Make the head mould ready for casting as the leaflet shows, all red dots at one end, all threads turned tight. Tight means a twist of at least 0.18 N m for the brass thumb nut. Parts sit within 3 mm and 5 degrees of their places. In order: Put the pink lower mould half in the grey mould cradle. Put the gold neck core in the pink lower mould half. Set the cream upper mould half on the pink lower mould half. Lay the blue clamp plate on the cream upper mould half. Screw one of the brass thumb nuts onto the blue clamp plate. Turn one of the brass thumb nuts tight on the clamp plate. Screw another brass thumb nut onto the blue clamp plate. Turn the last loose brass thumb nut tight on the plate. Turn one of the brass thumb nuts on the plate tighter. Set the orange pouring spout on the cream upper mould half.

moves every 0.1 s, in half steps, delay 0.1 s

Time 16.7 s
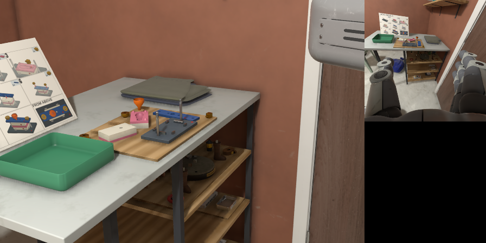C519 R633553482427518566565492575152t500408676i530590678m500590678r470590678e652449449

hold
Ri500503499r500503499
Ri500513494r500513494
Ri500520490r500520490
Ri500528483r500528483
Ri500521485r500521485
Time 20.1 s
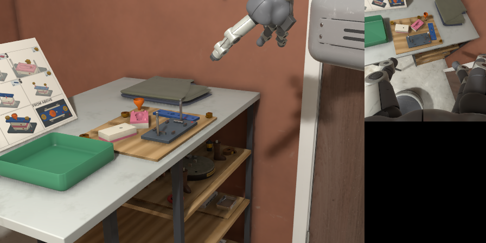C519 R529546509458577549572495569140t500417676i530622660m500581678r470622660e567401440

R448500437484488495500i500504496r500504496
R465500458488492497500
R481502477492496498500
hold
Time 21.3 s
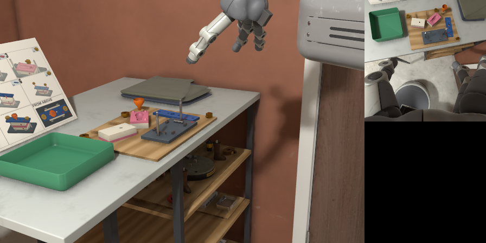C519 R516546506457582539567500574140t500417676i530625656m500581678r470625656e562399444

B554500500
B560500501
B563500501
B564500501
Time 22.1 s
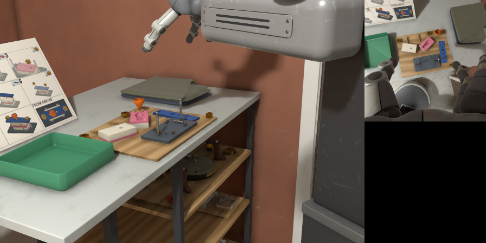C519 R487547549458582538567500574140t500417676i530625656m500581678r470625656e533399487

B533500500
B521500500
B509500500
hold
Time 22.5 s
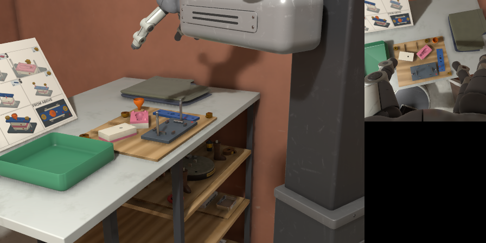C519 R481547558458582538567500574140t500417676i530625656m500581678r470625656e528399495

hold
hold
hold
R500500500
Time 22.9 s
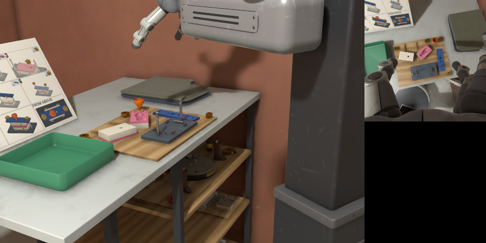C519 R481547557458582538567500574140t500417676i530625656m500581678r470625656e528399495

hold
hold
hold
R498488500496496496500t500501500i500499501m500498500r500499501
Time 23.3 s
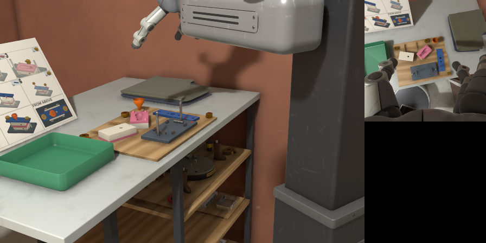C519 R481546557458582538567500574140t500417676i530625656m500581678r470625656e528399495

R496478500494490494500m500499500
R498478502494490492500t500503500m500499500
R498494500491492490500t500506501i500498502m500490502r500498502
R496504506491496490500t500502500i500501500m500497500r500501500
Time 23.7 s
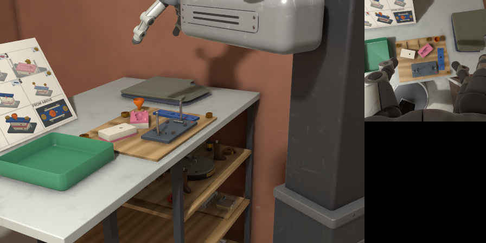C519 R481543557460586531562500578134t500420676i530624657m500578678r470624657e538398495

R497510510495500490500t500505502i500498502m500489502r500498502e563524542
R497510510496500492500t500499499i500499500m500503499r500499500e567532546
R494506502494498492500t500499499i500500499r500500499e573536546
R494502504492498492500i500503497r500503497
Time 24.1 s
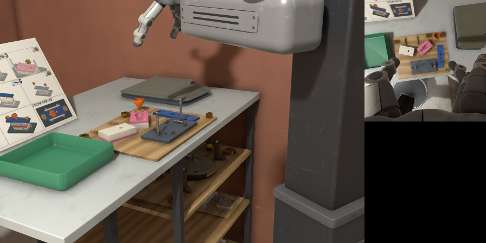C519 R480545558466590527562499578130t500422676i530620661m500574679r470620661e553404505

R494506502492498492500t500501500i500504496m500500499r500504496
R488518505489496487500t500504501i500504496m500495501r500504496
R485530511485492479500t500502500i500504496m500499500r500504496
R483538513485484479500t500503500i500504496m500496501r500504496
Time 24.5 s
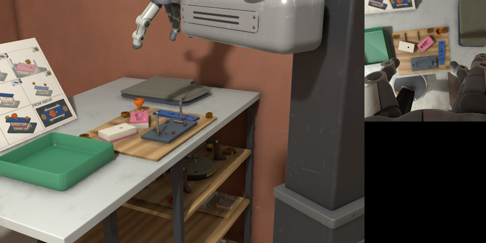C519 R478549560476595518560500580126t500423676i530620661m500573678r470620661e557413515

R485542513487472485500t500511502i500502498m500483502r500502498
R487540511496460494500t500503500i500505495m500496500r500505495
R489540511502450504500t500502499m500498499
R489540513503444510500t500500499m500501499
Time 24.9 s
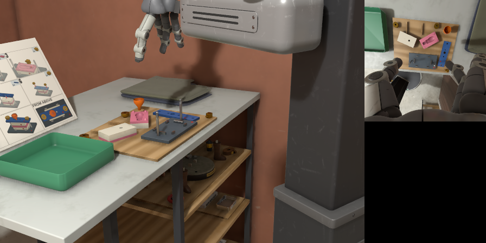C519 R475558562478597507534501594114t500428677i530619662m500566679r470619662e559426526

R489540515503442512500t500503499m500498499e551582541
R489542515503442512500t500504500i500506495m500496500r500506495e548590539
R489542513501440512500t500505500m500496500
R487542513501440510500t500504500m500495500
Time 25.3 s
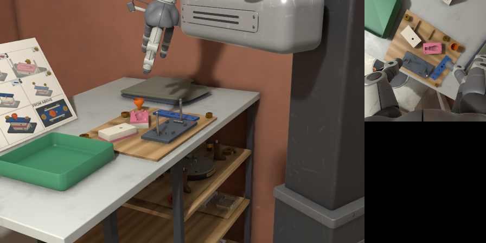C519 R472567565468595496489501599108t500432676i530622659m500563678r470622659e568445534

R485542515500440508500t500505500
R485542515500440504500t500509500m500496500
R485540513502440502500t500501500m500497500e469566524
R483540513504440498500t500507500i500498502m500485499r500498502e453554521
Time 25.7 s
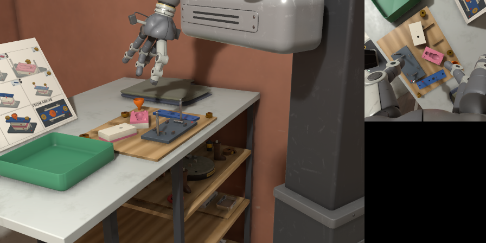C519 R469576568470594481446500584097t500438676i530625657m500558678r470625657e565462540

R483540513506440494500t500502500i500500499m500496500r500500499e437540518
R483540513510440493500t500510500m500495500e429532516
R483542511512440493500t500504500i500500499m500492500r500500499e430524510
R485542511512440493500t500498500i500503497m500499500r500503497e430528508
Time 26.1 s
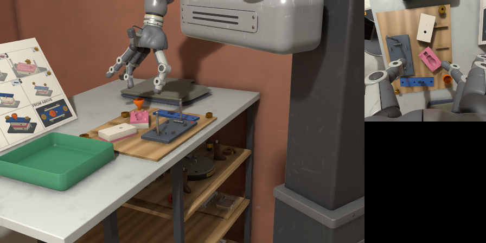C519 R466585570484596476414499551083t500444676i530620661m500549678r470620661e551470544

R483540511512440495500t500504500m500496498e434524504
R483540511512442497500t500509497m500497498e440522502
R485540511512442497500t500508500i500503497m500488499r500503497
R488540509510452497500t500502500i500505495m500497495r500505496
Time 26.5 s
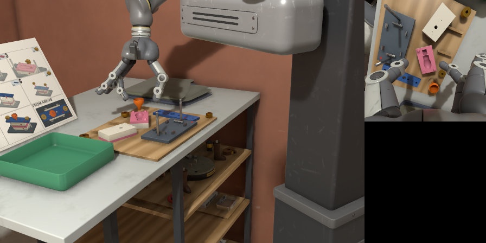C519 R462594573497598479400499508071t500449675i530620661m500543676r470620661e537476544

R490540507508468498500t500506495
R494534502504482500500t500511499i500504496m500494499r500504497
R500526500t500503499i500505495m500503500r500503497
R500514500502500500500t500504500m500496499
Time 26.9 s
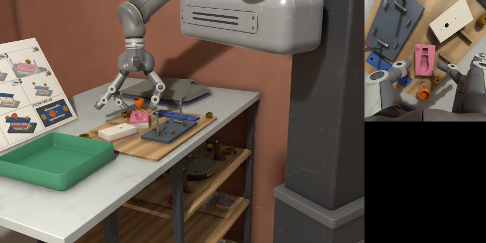C519 R461602574501598482400500492059t500456673i530618663m500538674r470623659e532480544

R500504500t500508498i500502498m500489495r500498502
Rt500513497i500498502m500481494r500492506
Rt500496500i500507494m500505500r500501499
Rt500493498i500509492m500514503
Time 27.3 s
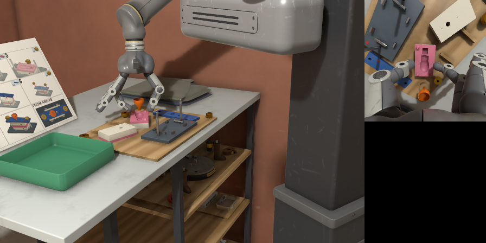C519 R461602574501598483400500492041t500463672i530618663m500527669r470619662e532481544

Rt500492498i500505495m500515503r500506495
Ri500503497
hold
hold
R500512500
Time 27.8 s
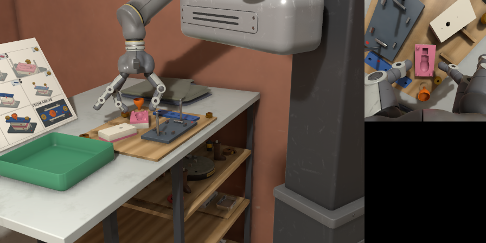C519 R461602574501598483400500492063t500456670i530624657m500542672r470625657e532480544

R498528500
R498538498
R498536500t500500499m500499497e496532498
R498524500t500504494m500495493
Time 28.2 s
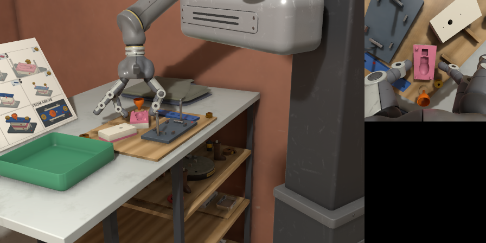C519 R461609574502598483400500492063t500456670i530625657m500542672r470625657e530486543

R500510500t500506497i500499501m500495499r500499501
R500504500t500510497i500494505m500487498r500495505
R500504498t500516496i500493506m500478495r500493506
R500504500t500520494i500492506m500470490r500492506
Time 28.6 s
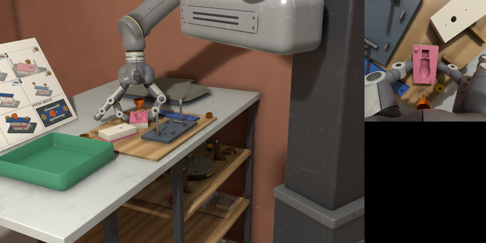C519 R461611574501598483400500492051t500461666i530622659m500536669r470623659e530488543

R500502500500498500500i500492506m500472490r500491507
Rt500519492i500492506m500472488r500494504
Ri500492505r500497502
Ri500492505
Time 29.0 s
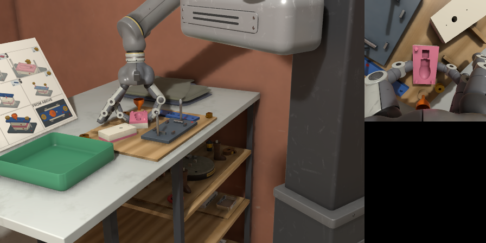C519 R461611574501598483400500492049t500462665i530612667m500535668r470608670e530488543

Rt500518493i500492505r500502499
Ri500492505
Rt500517494i500492505
Ri500493504
